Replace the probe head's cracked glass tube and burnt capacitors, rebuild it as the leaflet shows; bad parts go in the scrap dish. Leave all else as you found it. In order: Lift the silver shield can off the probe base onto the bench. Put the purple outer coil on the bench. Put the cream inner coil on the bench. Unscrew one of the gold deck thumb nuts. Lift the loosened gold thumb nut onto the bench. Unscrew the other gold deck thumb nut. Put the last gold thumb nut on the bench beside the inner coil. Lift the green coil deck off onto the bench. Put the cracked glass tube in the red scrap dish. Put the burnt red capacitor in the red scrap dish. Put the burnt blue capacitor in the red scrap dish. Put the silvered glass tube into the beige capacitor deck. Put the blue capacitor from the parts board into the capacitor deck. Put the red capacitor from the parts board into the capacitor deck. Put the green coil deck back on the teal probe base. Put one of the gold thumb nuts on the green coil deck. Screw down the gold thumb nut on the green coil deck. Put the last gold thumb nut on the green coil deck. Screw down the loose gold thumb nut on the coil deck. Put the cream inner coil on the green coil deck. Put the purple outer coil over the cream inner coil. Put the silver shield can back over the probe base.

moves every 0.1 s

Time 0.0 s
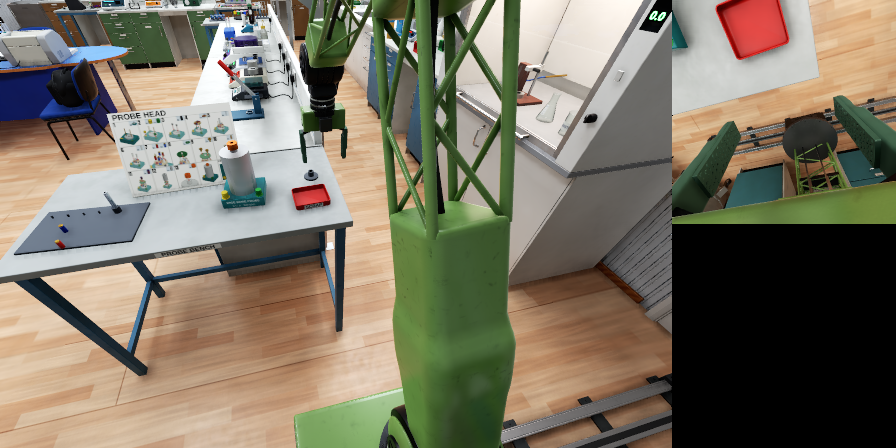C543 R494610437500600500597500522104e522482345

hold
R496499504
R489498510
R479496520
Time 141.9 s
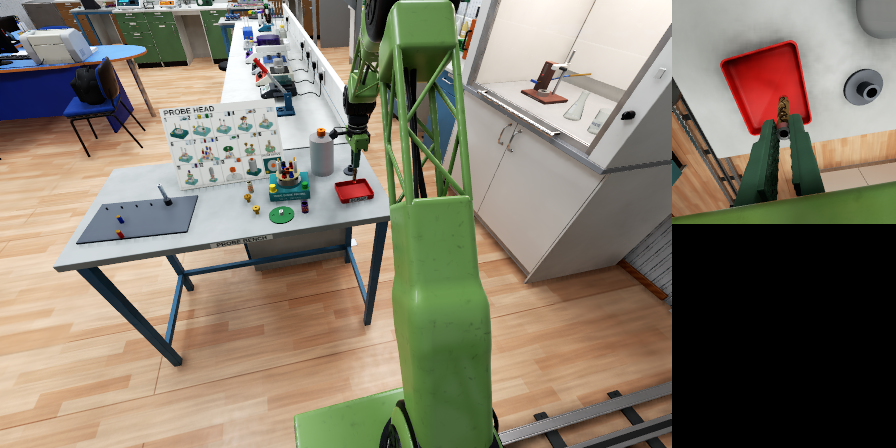C543 R520646480501600500474500596012e530511389

R501503501502500493500
R502505501503500488500
R502506501504500484500
R502505501505500482500
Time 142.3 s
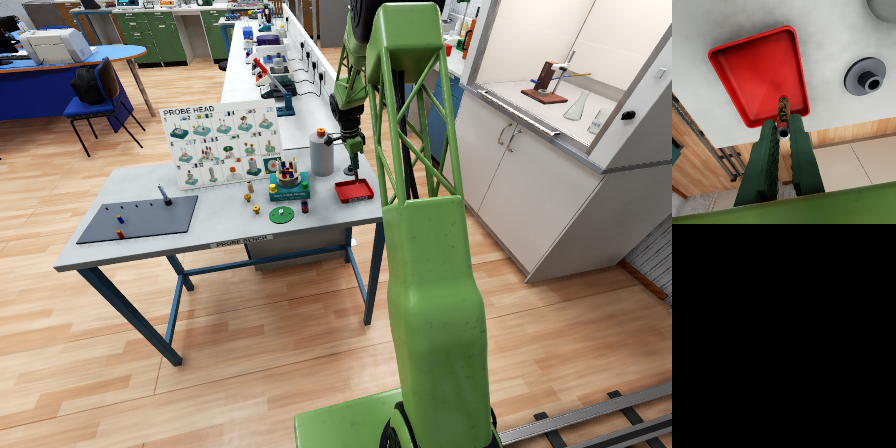C543 R521648480520598505474500596012e525512389

R503505500505500482500
R503506500505500482500
R502505501505499482500
R501505501504499484500
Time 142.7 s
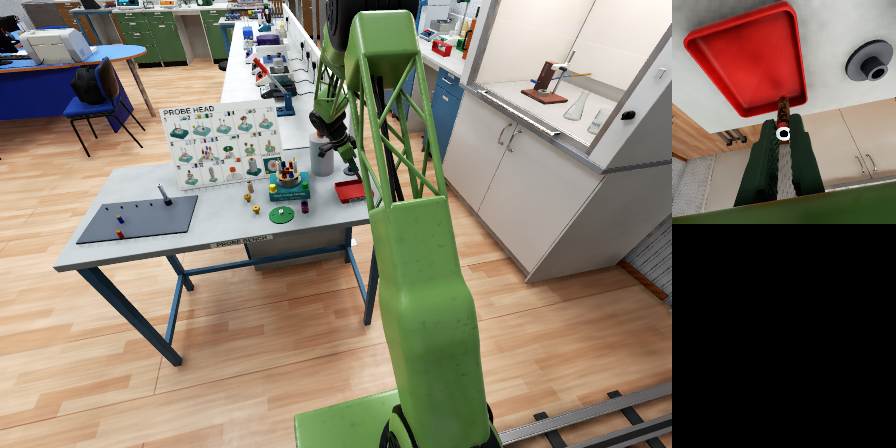C543 R522650480544589512473500596012e516514390

R501504501504500487500
R501506501503500490500
R500509500502500494500
R499512499501500497500
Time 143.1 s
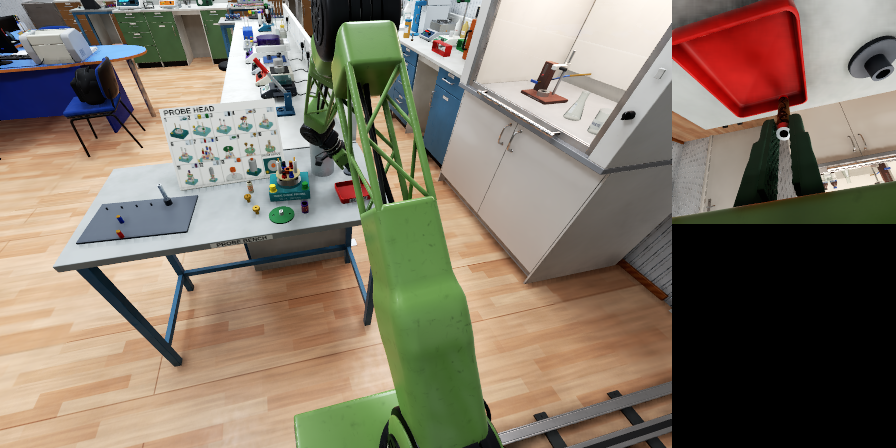C543 R523654481555582516473500596012e510518393

R497513498
R493513498
R489512497
R488513497
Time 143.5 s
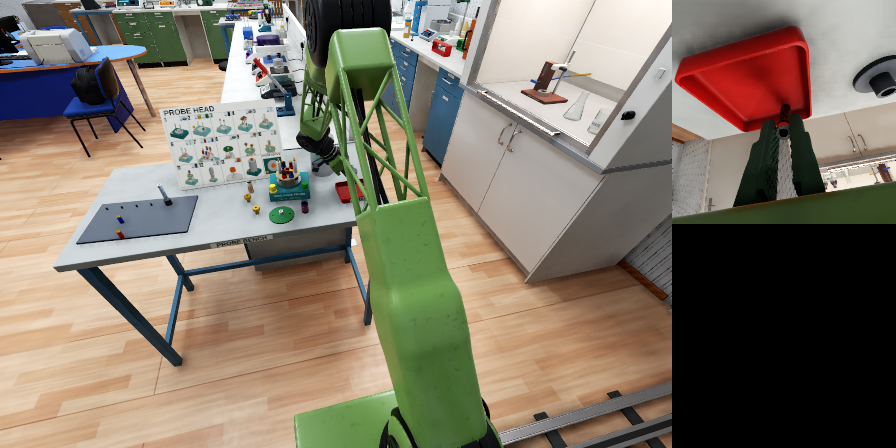C543 R520658480556581516473500596013e507521395

R489514497
R491515498
R492515498
R493516498
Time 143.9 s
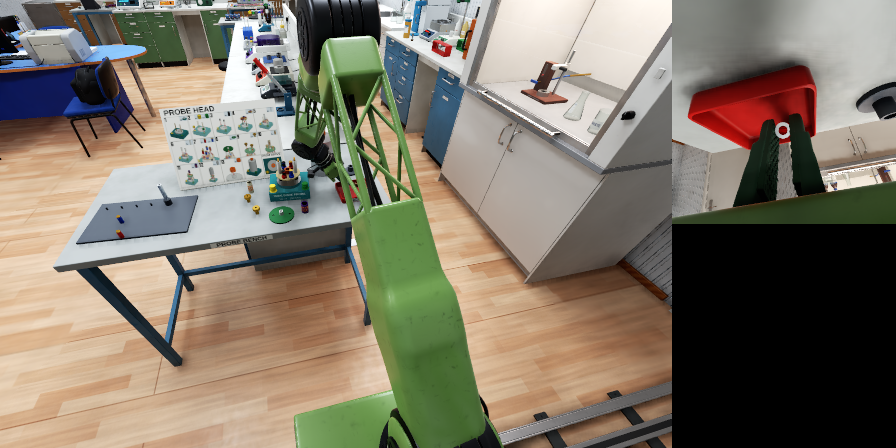C543 R515665478556581516473500596013e503525397

R495516498
R496513499
R498509499
hold
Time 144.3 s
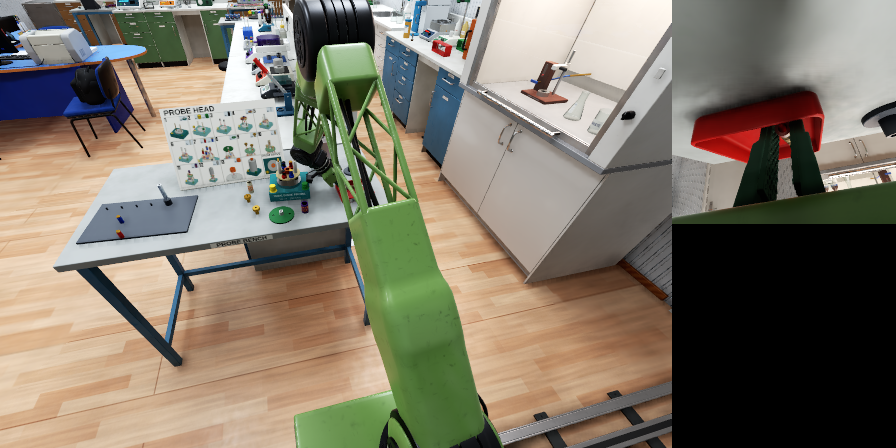C543 R514669478556581516473500596013e501528399

R500501500499500501510
R500501500499501501508
hold
R500500500500500500500
hold
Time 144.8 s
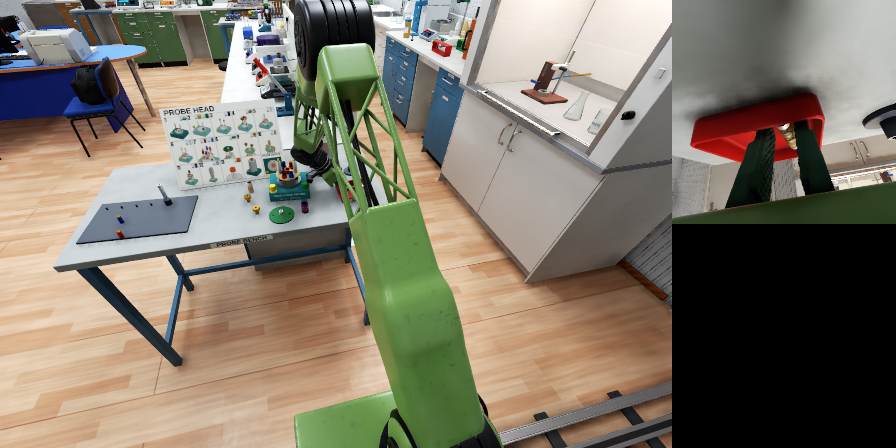C543 R514670478555582515473500596021e501528399

hold
R499491500500500502500
R498482499499500504500
R498477498497500509500
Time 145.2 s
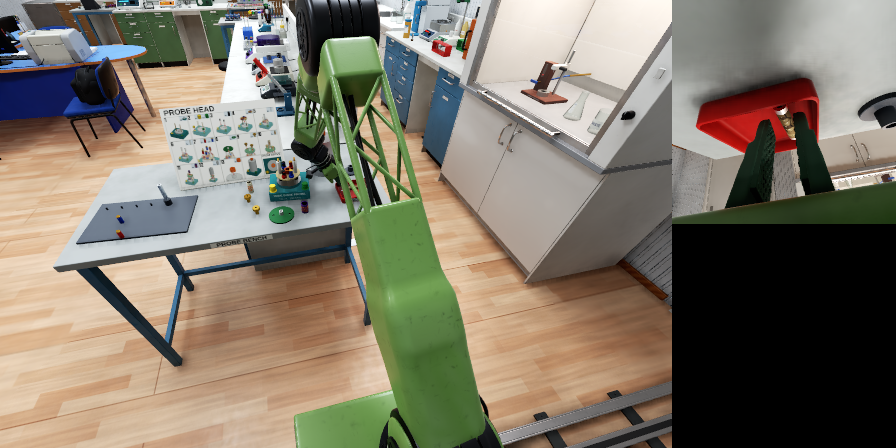C543 R513664478552584514473500596021e503525397

R496479499496500514500
R496481499496500516500
R495484499495500517500
R494487499495500517500
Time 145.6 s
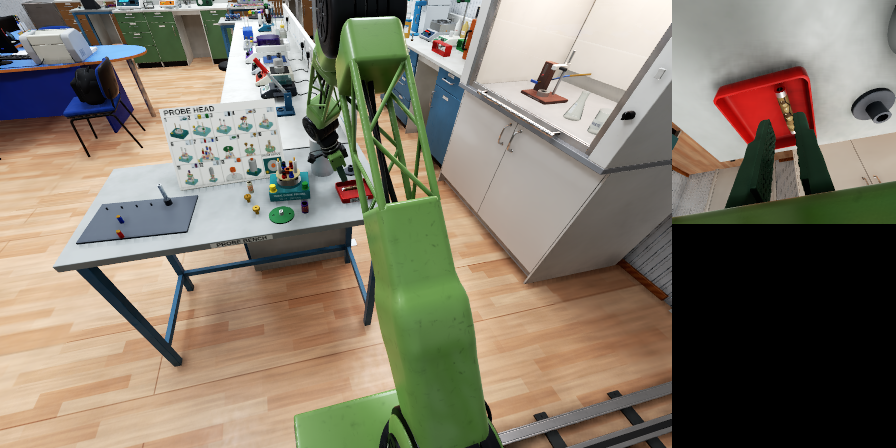C543 R511657477533594509473500596021e512517392

R495488499496500517500
R495488499496500516500
R496489499496500515500
R496492499496500512500
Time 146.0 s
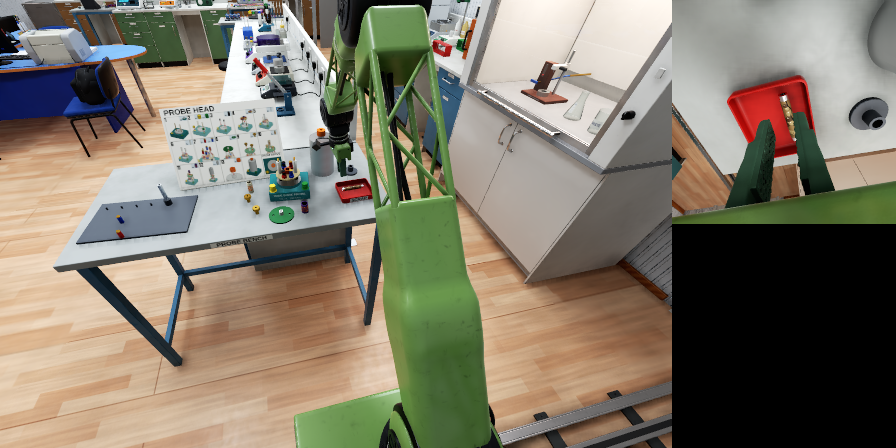C543 R509652477507600502473500596021e520513390

R498495500497500508500
R498497500499500505500
R499497499500500503500
hold
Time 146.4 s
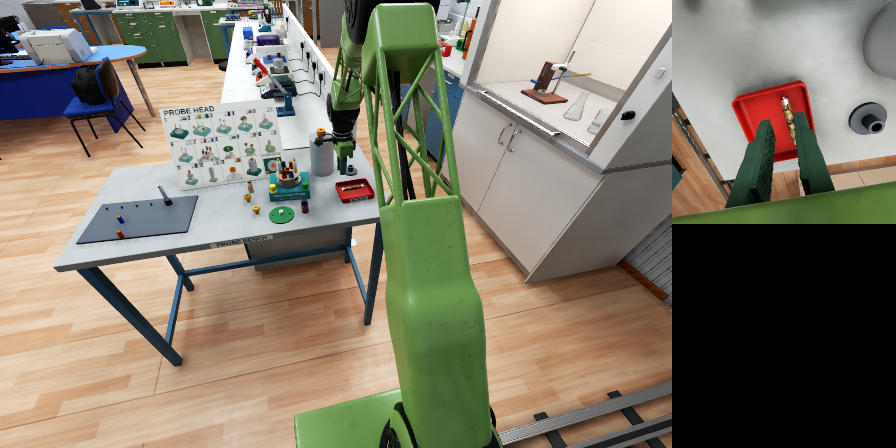C543 R508650476500600501473500596021e523512389

hold
hold
hold
R492494499500498500500
R483487498500496500500
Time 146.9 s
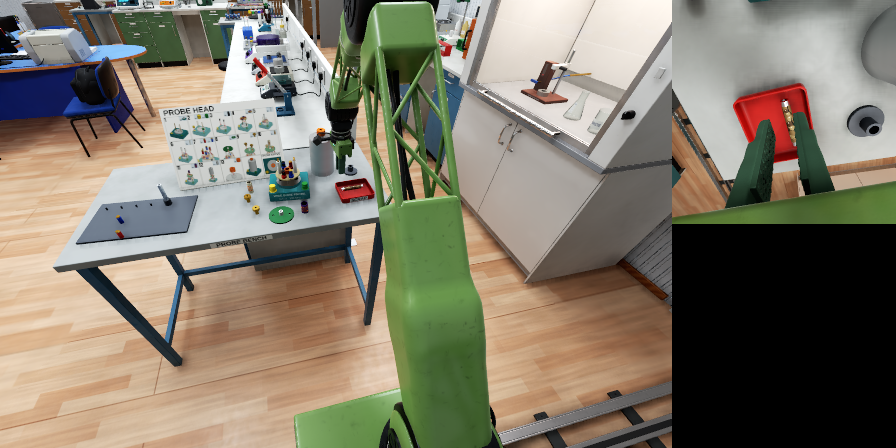C543 R506648476500600500471500596021e522511389

R472477497500493500500
R463471496499490500500
R456471495500489500500
R453477495500489500500
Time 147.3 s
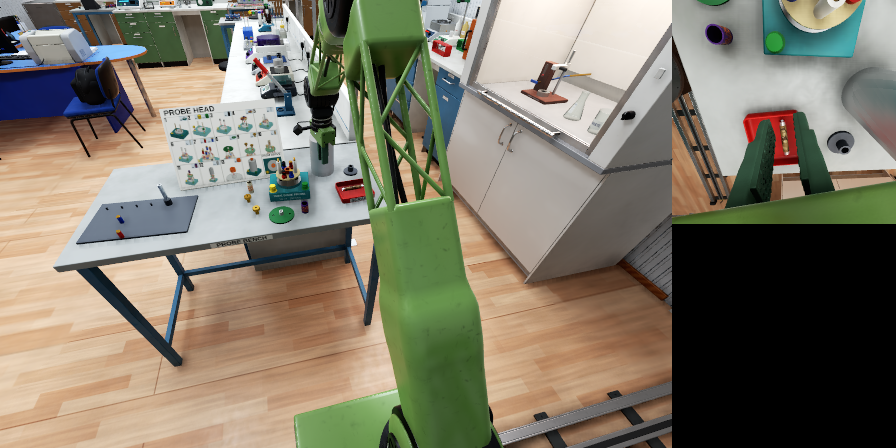C543 R489637474500600500457500590021e515508383

R450485495500489500500
R449492495500490501500
R449497495500490501500
R453499495500490500500
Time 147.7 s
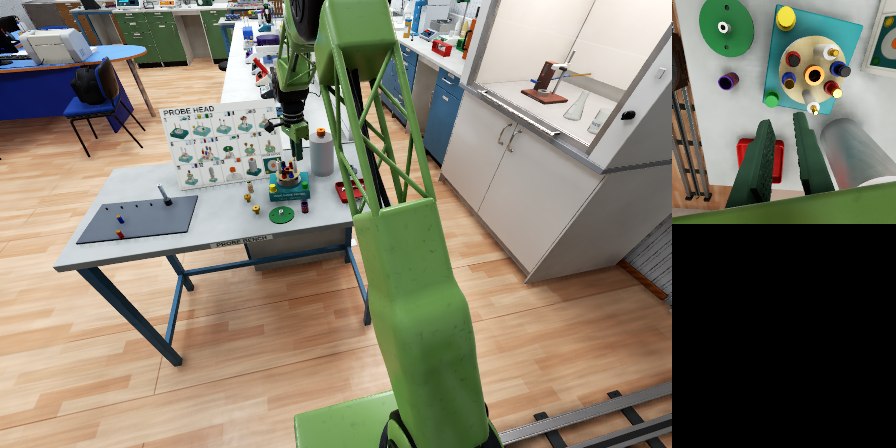C543 R466633472500600500443500582021e503508380

R463500496500493500500
R474501497500495500500
R485500498500497501500
R491500499500498501500
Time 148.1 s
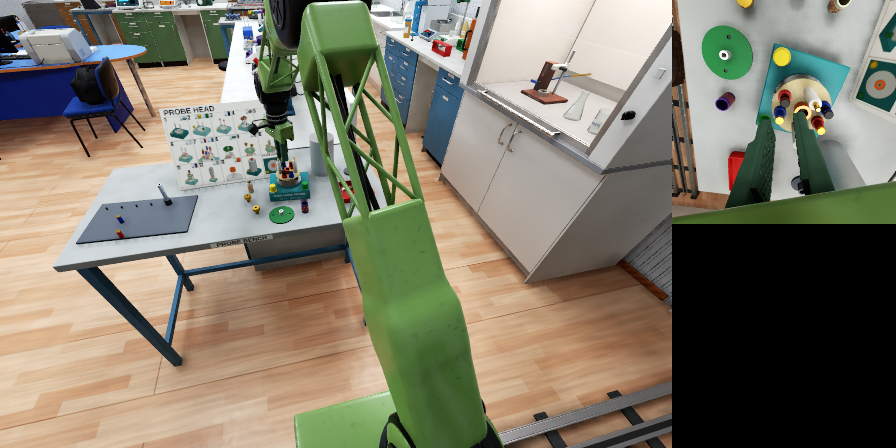C543 R457633471500600500438500578021e497510380

R496499500
hold
hold
hold
R500508500
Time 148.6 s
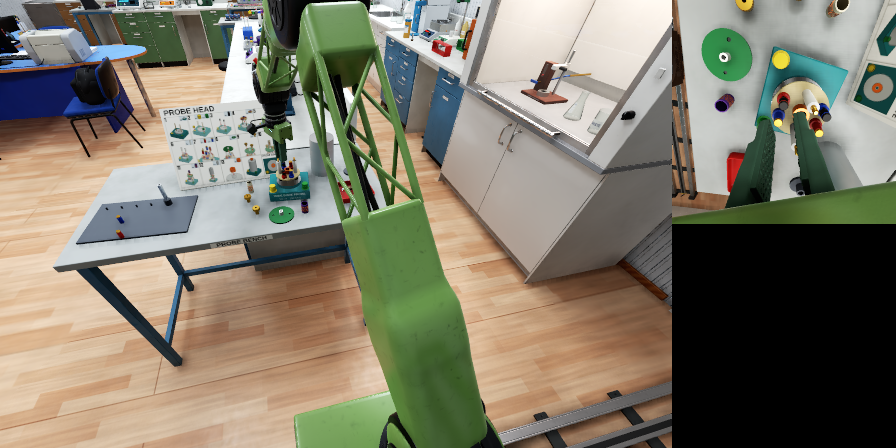C543 R455633471500600500437500578021e496511380

R500516500
R500524500
R500526499
R500523500
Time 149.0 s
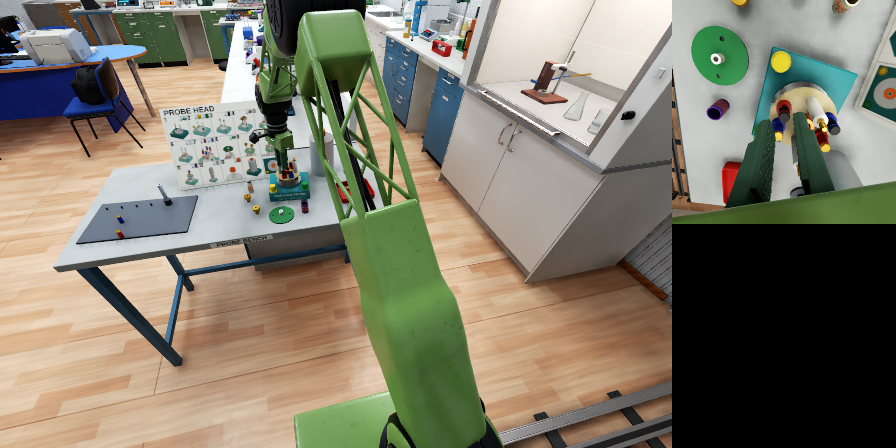C543 R455642471500600500437500578021e494514383

R500517500
R500510500
R500507500
hold
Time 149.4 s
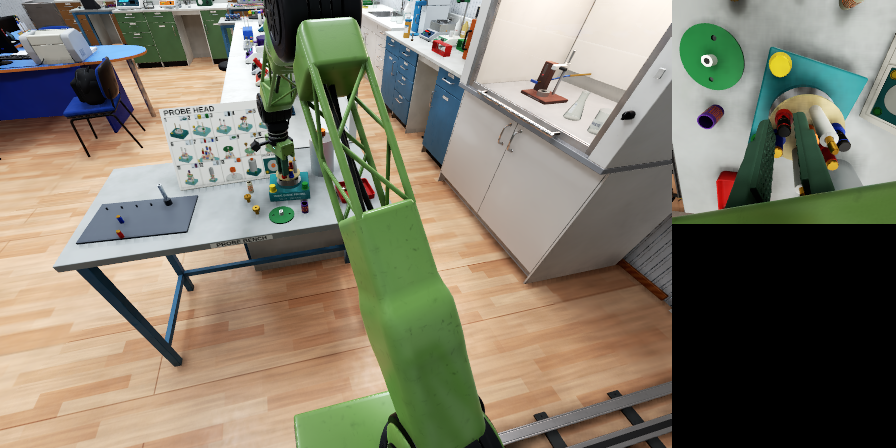C543 R455648471500600500437500578021e494516385

hold
R500500500500500500488
hold
hold
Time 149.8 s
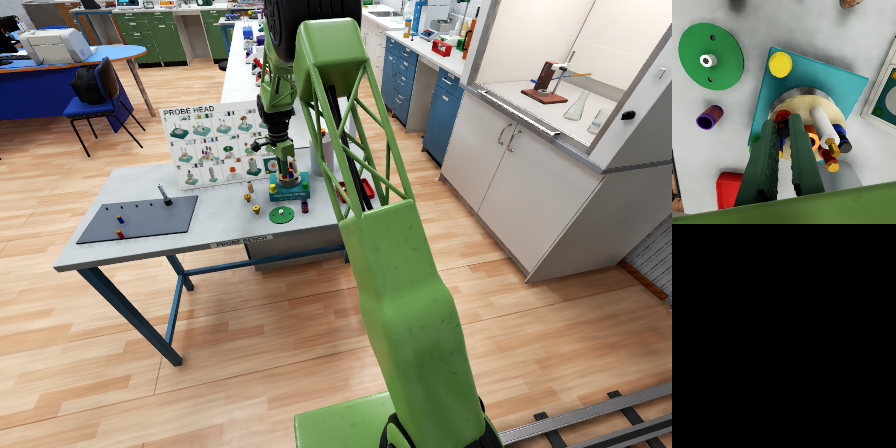C543 R455648471500600500437500578012e493516385

hold
hold
hold
R500491500
R500482500
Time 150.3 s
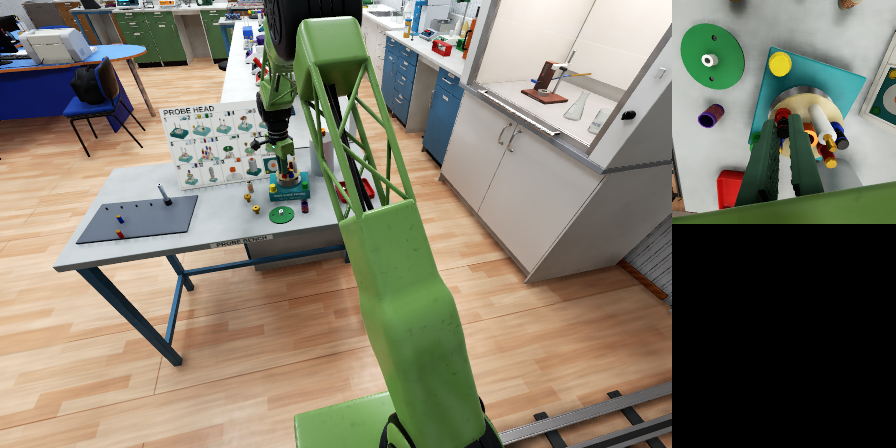C543 R455647471500600500437500578012e494516384

R500474499
R501471500
R504471500
R508477500
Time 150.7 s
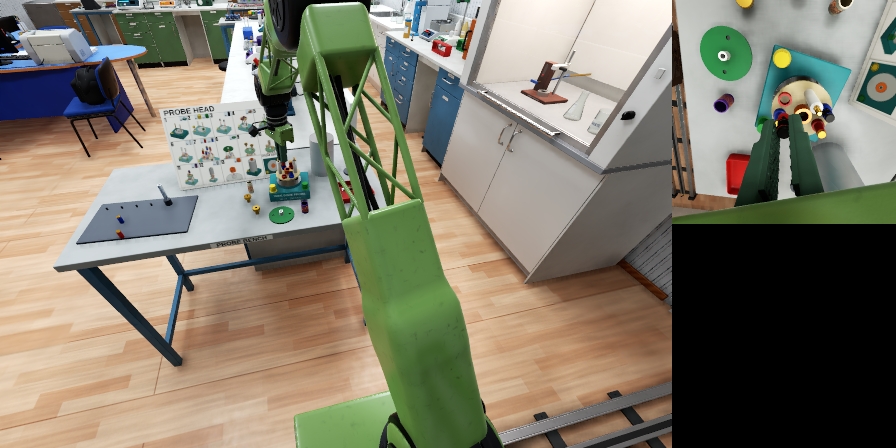C543 R457634471500600500437500578012e496511380

R521492499
R534507498
R543516498
R546517497
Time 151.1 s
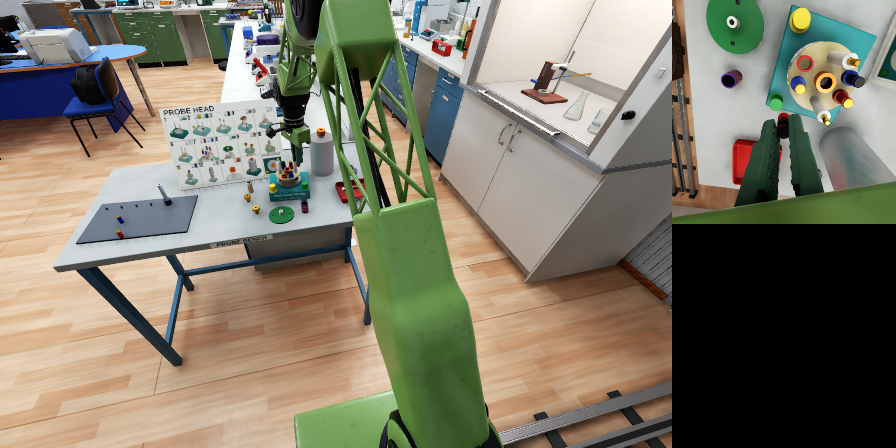C543 R472637470499600500437499578012e504508380

R547517497
R547517498
R547517498
R547517497
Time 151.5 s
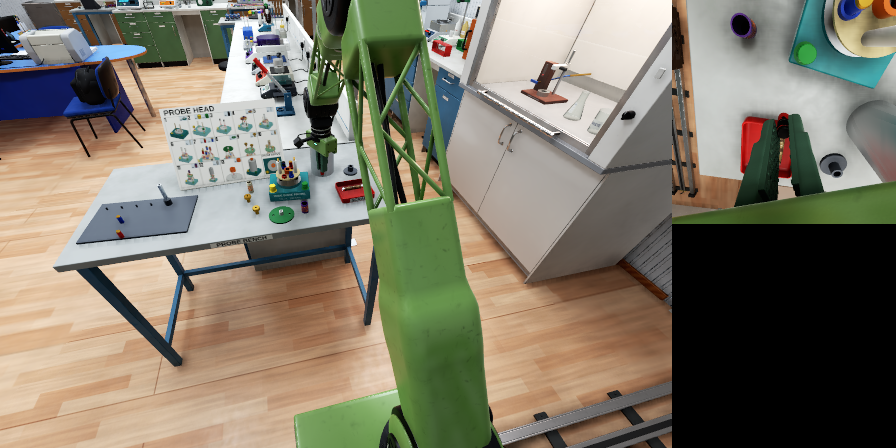C543 R493644469499600500437499578012e514507382

R546517497
R544518497
R534519498
R523520499
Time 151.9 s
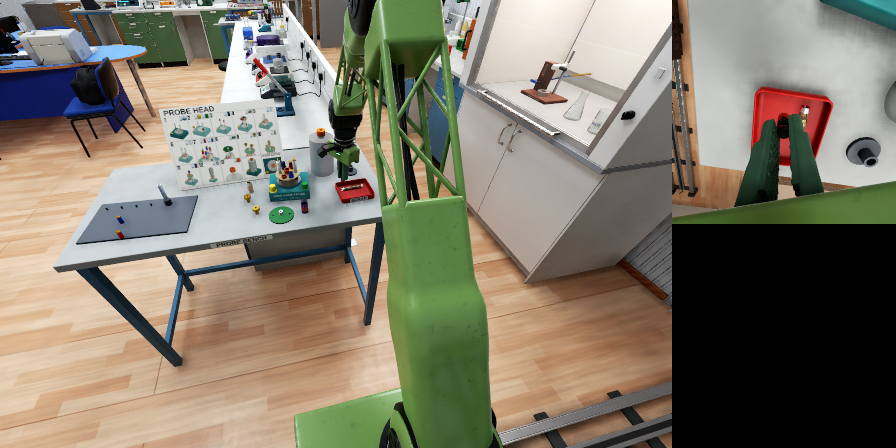C543 R509652468499600500437499578012e524508385

R512519499
R506517499
R502513500
R500508500
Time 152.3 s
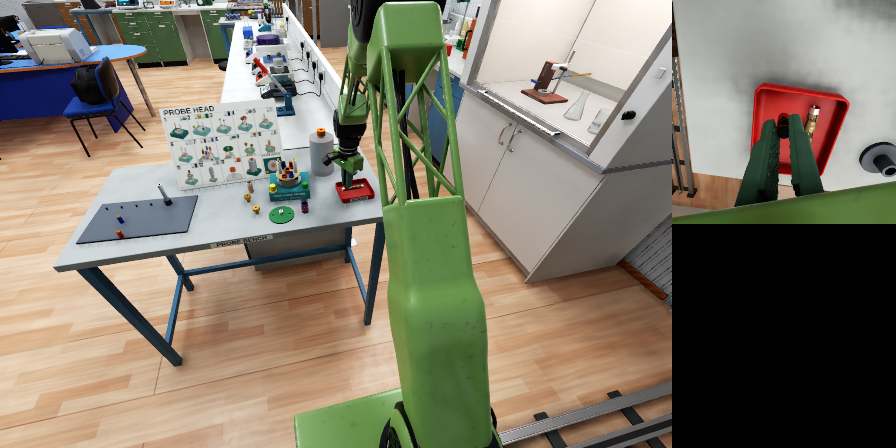C543 R513660467500600500437500578012e525511389

R500503500
hold
R500500500
hold
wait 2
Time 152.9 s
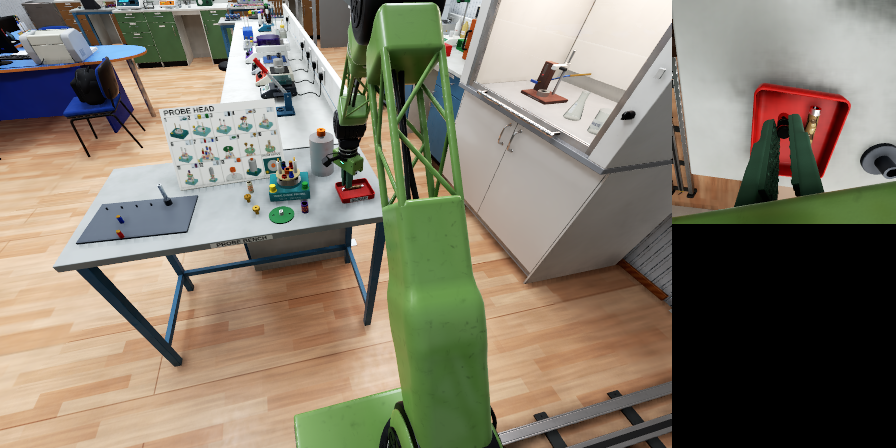C543 R513660467500600500437500578012e525512390

R501507500
R502514501
R502517501
R501515500
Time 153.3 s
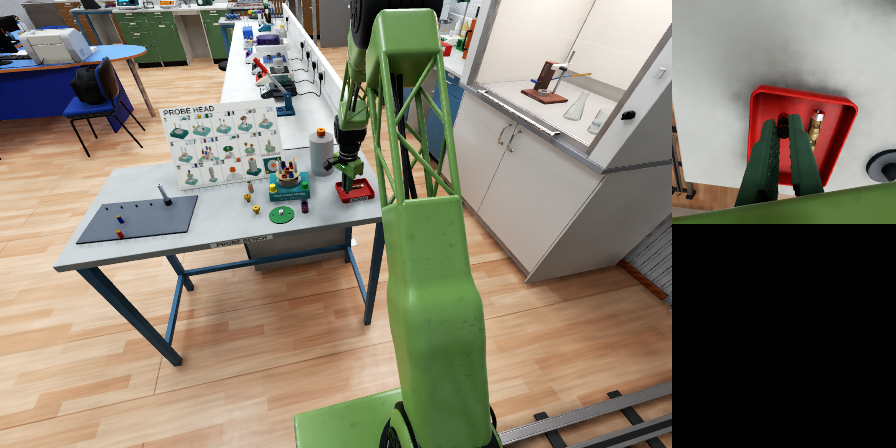C543 R513664468500600500437500578012e525514392

R500510500
R500507501
R500503500
R500501500500500500510
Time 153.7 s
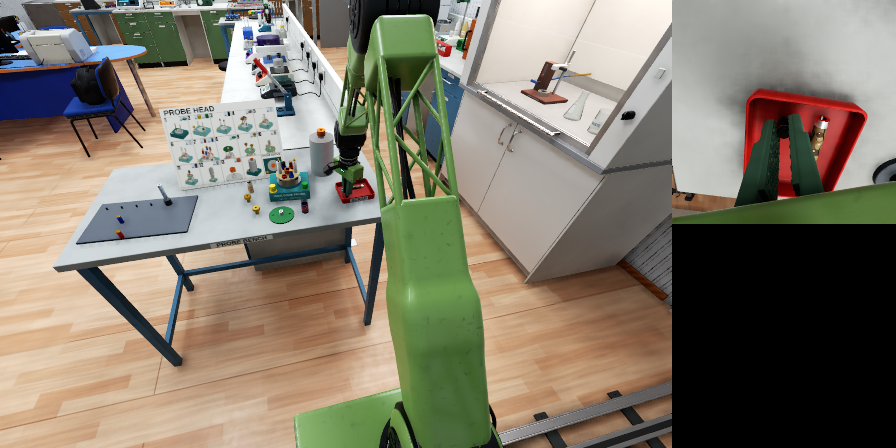C543 R513668468500600500437500578012e525516394

R500500500500500500508
hold
hold
hold
hold
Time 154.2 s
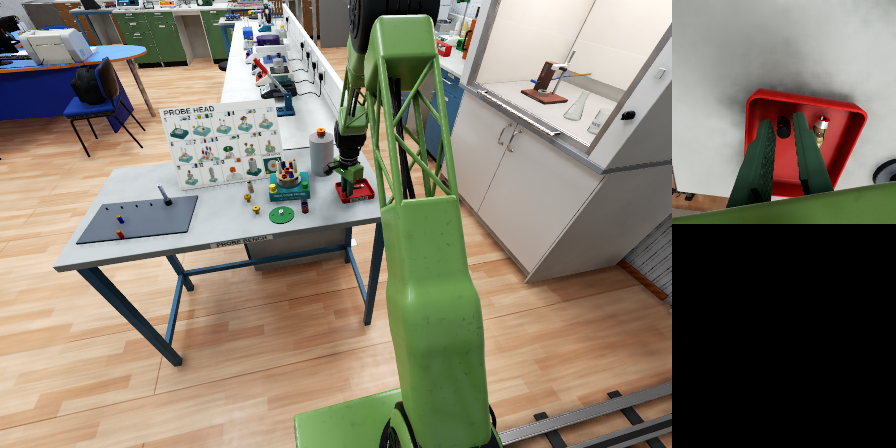C543 R513668468500600500437500578020e525516394

R500490500
R499479500500501500500
R493465501500504500500
R486458504500508500500
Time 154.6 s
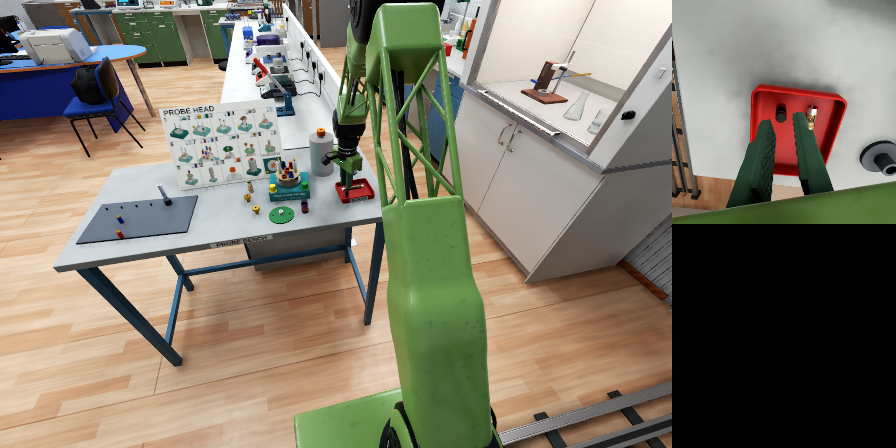C543 R511657468500600500441500581020e525512389

R478462506500513500500
R473470509500517500500
R471476510499518500500
R470476509500518500500
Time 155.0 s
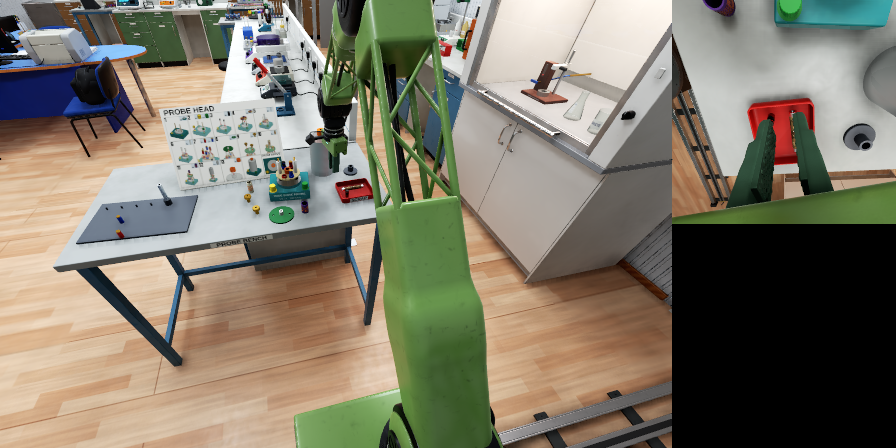C543 R501645471500600500460500591020e520508384

R470477509500518500500
R469479509500518500500
R468484510500518500500
R466488510500518500500
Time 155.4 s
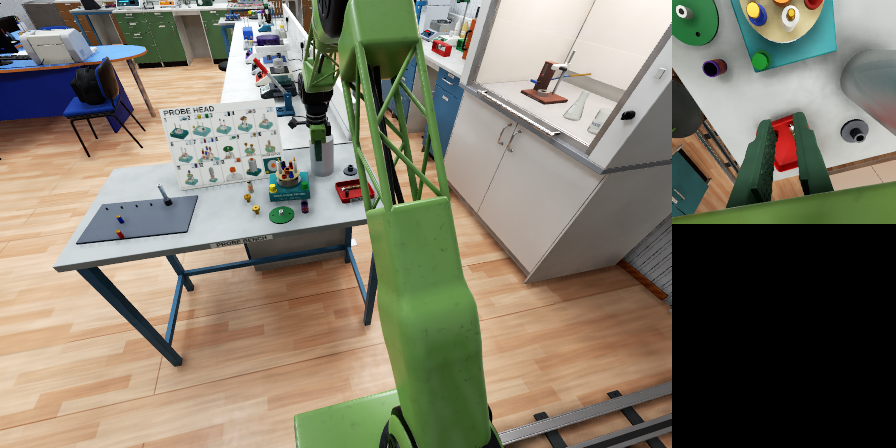C543 R487636476500600500487500599020e513508383

R465493511500518500500
R464496511500517500500
R463499511500517501500
R463500511500518501500
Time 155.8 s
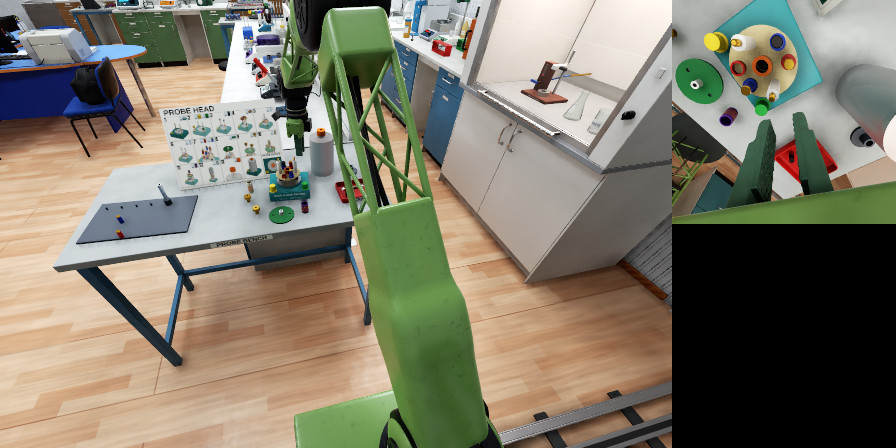C543 R471633480500600500514500599020e504513385

R465500511500518500500
R466500510500516500500
R473500508501512500500
R482500506501509500500
